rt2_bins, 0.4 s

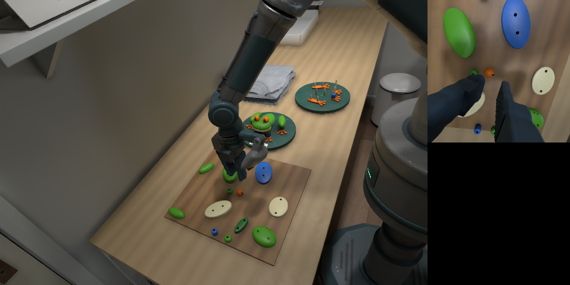R 530 174 115, -6 1 -100, -96 27 5, 22. Base. Camera 302 673 748, 38 -65 -66, -92 -35 -18

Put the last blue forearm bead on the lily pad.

0 146 200 111 128 129 130 194 128 128 128
